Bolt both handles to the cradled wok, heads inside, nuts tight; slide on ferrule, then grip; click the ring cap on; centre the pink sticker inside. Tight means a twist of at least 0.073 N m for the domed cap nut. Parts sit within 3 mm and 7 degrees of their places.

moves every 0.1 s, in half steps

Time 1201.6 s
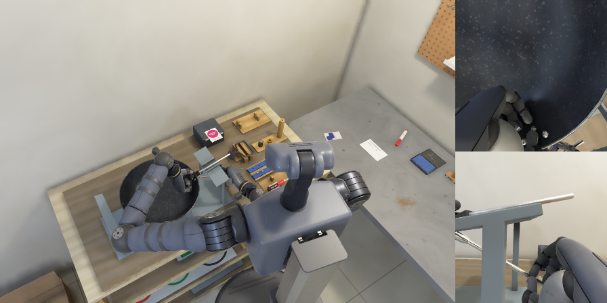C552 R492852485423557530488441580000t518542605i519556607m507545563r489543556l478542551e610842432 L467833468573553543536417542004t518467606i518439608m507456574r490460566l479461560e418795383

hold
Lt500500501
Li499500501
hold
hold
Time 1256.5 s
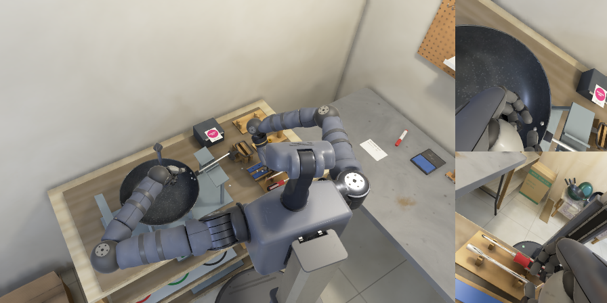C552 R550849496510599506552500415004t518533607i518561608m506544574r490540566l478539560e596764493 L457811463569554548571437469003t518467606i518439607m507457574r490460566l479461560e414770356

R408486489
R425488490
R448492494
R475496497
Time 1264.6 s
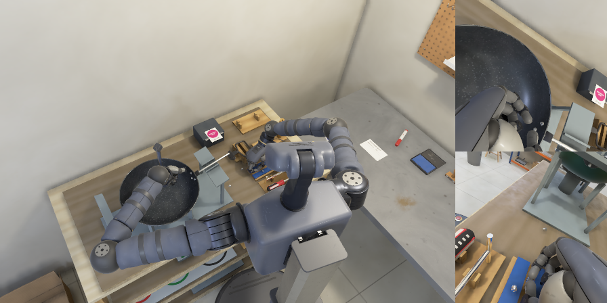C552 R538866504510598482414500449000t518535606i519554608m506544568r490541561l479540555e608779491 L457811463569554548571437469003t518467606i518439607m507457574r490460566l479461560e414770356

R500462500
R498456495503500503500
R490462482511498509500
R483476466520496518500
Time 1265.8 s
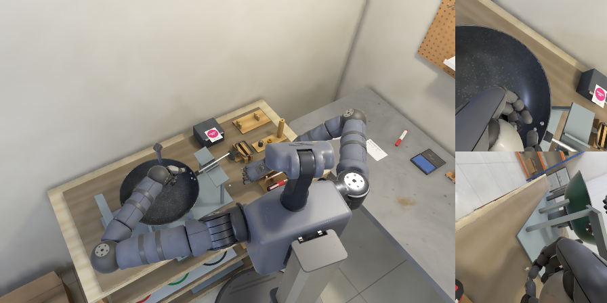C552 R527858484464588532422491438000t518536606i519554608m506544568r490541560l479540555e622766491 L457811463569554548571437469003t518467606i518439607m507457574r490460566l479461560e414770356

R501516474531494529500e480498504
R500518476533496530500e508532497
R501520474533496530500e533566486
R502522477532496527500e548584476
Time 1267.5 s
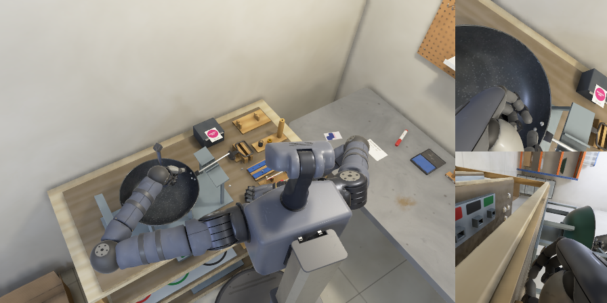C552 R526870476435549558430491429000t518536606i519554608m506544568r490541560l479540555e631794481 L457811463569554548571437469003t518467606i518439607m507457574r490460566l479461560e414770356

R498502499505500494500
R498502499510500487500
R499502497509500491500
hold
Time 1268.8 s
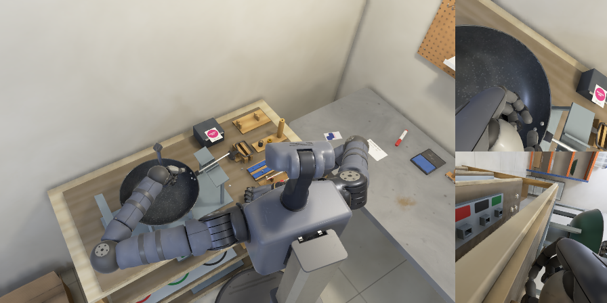C552 R526871476438550561430499429000t517535606i519554608m506544568r490541560l479540555e630794481 L457811463569554548571437469003t518467606i518439607m507457574r490460566l479461560e414770356

Rt500498500i500502500
Rt500497500i500503500
Rt500496500i499505500
Rt500499500
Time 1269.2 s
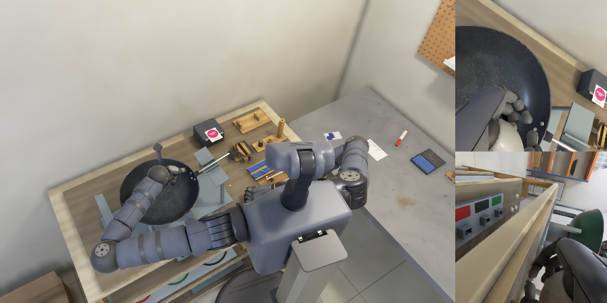C552 R526871476438550561430499429002t517532606i519556607m506544568r490541560l479540555e630794481 L457811463569554548571437469003t518467606i518439607m507457574r490460566l479461560e414770356

Ri499504500
hold
Rt501501500
Ri500501501
Rt501501500
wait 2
R499498502t501499500i499505500m500500502r500500502l500500502
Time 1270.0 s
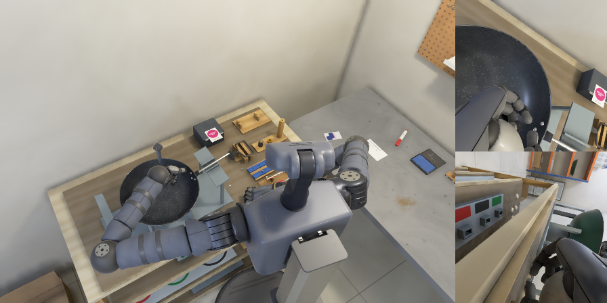C552 R526871475438550561430499429003t517533606i518559608m506544568r490541560l479540555e631794481 L457811463569554548571437469003t518467606i518439607m507457574r490460566l479461560e414770356

R499494502t501498500r500499503l500499503
R500488500m500500502r500499504l500499504
R498482499i500500499m500500502r500500502
R492470503497496497500i500499500m500500504r500500502
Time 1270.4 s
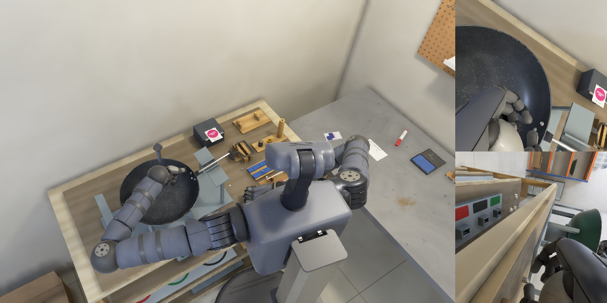C552 R526869475438550561430499429007t518531606i518564608m506544570r490540564l478539559e631792481 L457811463569554548571437469003t518467606i518439607m507457574r490460566l479461560e414770356

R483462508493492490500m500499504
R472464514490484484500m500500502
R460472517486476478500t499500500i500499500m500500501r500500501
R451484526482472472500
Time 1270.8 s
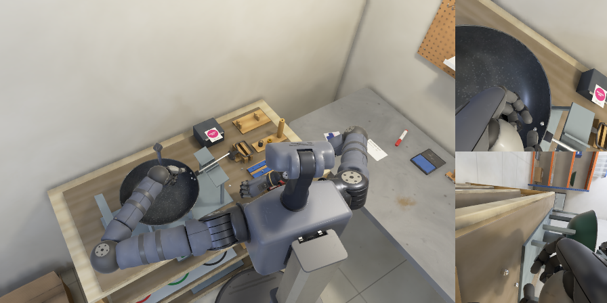C552 R520862477438561549439501421007t518531606i518563608m506543573r490540565l478539559e626783486 L457811463569554548571437469003t518467606i518439607m507457574r490460566l479461560e414770356

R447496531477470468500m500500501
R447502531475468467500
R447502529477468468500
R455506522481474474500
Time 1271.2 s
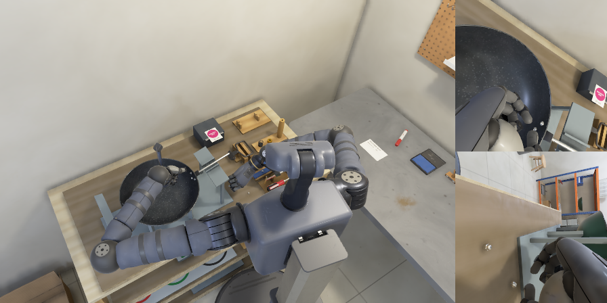C552 R509863483446581524459499409007t517531606i518563608m506543574r490540566l478539559e612787489 L457811463569554548571437469003t518467606i518439607m507457574r490460566l479461560e414770356

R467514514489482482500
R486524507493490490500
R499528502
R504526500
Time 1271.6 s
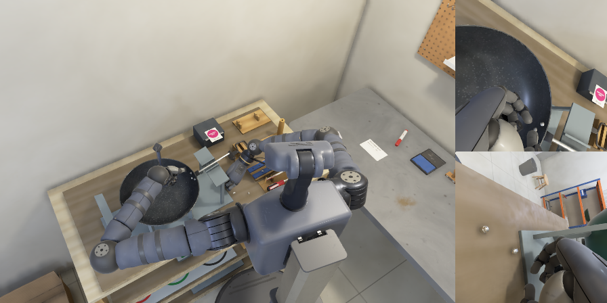C552 R504867485452587514467496406007t517531606i518563608m506543574r490540566l478539559e602790489 L457811463569554548571437469003t518467606i518439607m507457574r490460566l479461560e414770356

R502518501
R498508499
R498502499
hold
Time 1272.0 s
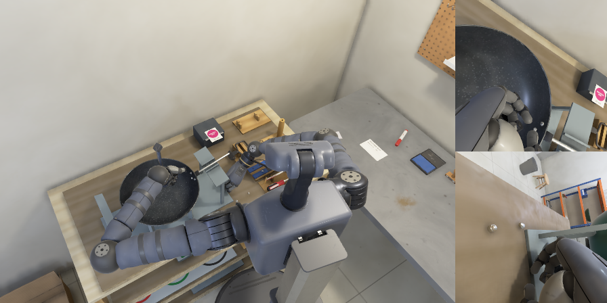C552 R504870485452586514466496406007t517531606i518563608m506543574r490540566l478539559e601792488 L457811463569554548571437469003t518467606i518439607m507457574r490460566l479461560e414770356

hold
R502492501
R502484496
R506480481502494501500
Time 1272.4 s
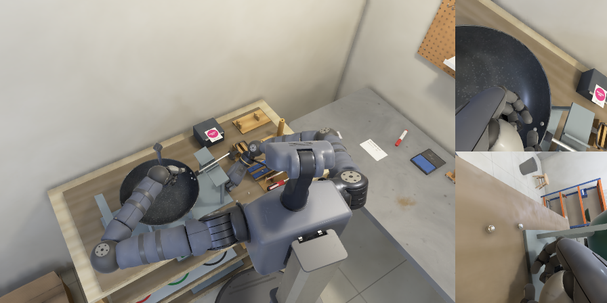C552 R505868485452586514466496406007t517531606i518563608m506543574r490540566l478539559e602790489 L457811463569554548571437469003t518467606i518439607m507457574r490460566l479461560e414770356

R515484463504486502500
R522490446504480502500
R525496435504476502500
R526500433504474502500
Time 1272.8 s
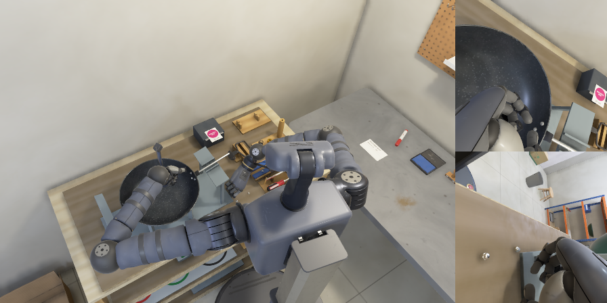C552 R509866474449585510480499402007t517531606i518563608m506543574r490540566l478539559e605788489 L457811463569554548571437469003t518467606i518439607m507457574r490460566l479461560e414770356

R523502438504476502500
R516510459502486501500
R508518482500494500500
R502518495
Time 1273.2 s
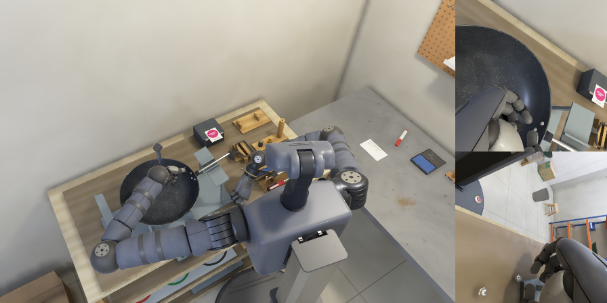C552 R512868464447585505491501400007t517531606i518563608m506543574r490540566l478539559e606789489 L457811463569554548571437469003t518467606i518439607m507457574r490460566l479461560e414770356

R500512500
R500506500
hold
hold
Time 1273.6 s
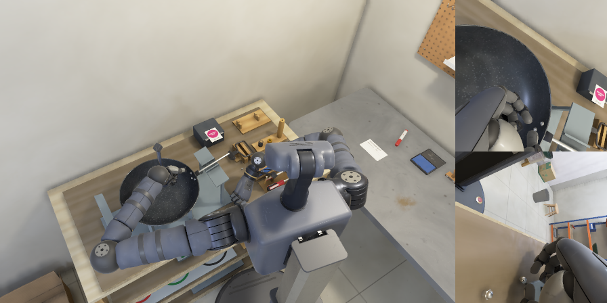C552 R512869464447585505491500400007t517531606i518563608m506543574r490540566l478539559e606790489 L457811463569554548571437469003t518467606i518439607m507457574r490460566l479461560e414770356

R500504500500498500500
R498506499500494500500
R498508499499492497500
R498508499499494497500
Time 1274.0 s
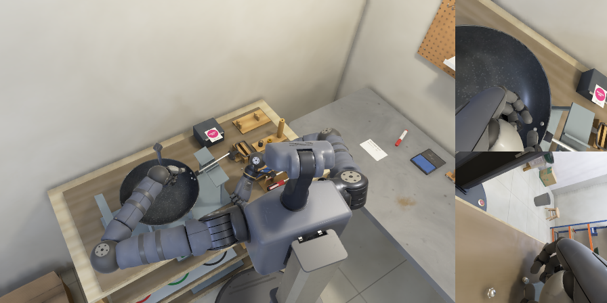C552 R512871464448586502496500400007t517531606i518563608m506543574r490540566l478539559e604791488 L457811463569554548571437469003t518467606i518439607m507457574r490460566l479461560e414770356

R498508499500496500500
R500506500500498500500
R500504500
R500504500
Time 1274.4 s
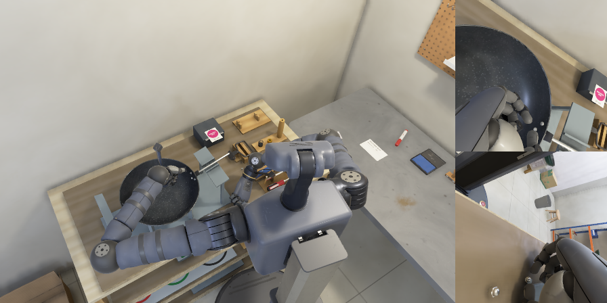C552 R512872464448586501497500400007t517531606i518563608m506543574r490540566l478539559e603792488 L457811463569554548571437469003t518467606i518439607m507457574r490460566l479461560e414770356

hold
hold
R502500501496500500500
R502500501493500501500
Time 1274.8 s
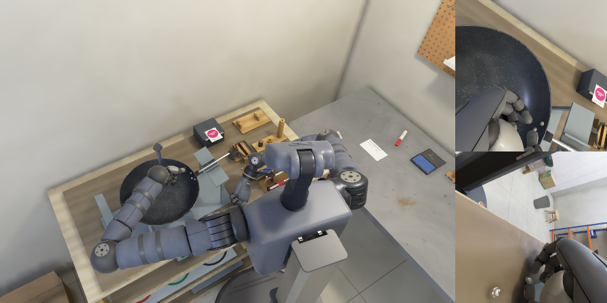C552 R512872464448586500497498400007t517531606i518563608m506543574r490540566l478539559e603792488 L457811463569554548571437469003t518467606i518439607m507457574r490460566l479461560e414770356

hold
R500500500498500499500
hold
hold
Rt501505500i501495500
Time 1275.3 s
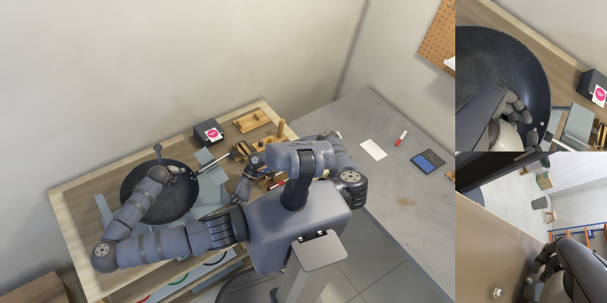C552 R512872464448586498497496400006t517531606i518563608m506543574r490540566l478539559e603793487 L457811463569554548571437469003t518467606i518439607m507457574r490460566l479461560e414770356

hold
Rt500504500i500495500
Ri501495500
Rt500501500i501495500
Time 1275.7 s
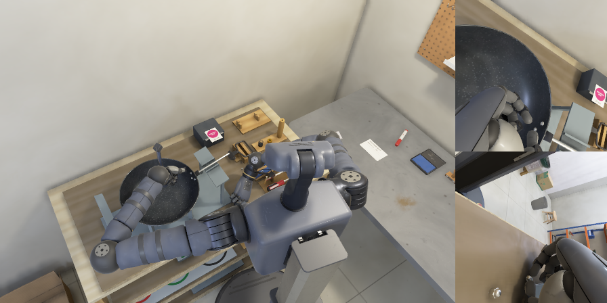C552 R512872464448586498497496400000t518536606i518558608m506543574r490540566l478539559e603793487 L457811463569554548571437469003t518467606i518439607m507457574r490460566l479461560e414770356

Rt500501500i501495500
Rt500502500i500495499
Rt500499500i500498499
Rt500501498i500497498m500500498r500500498l501500499
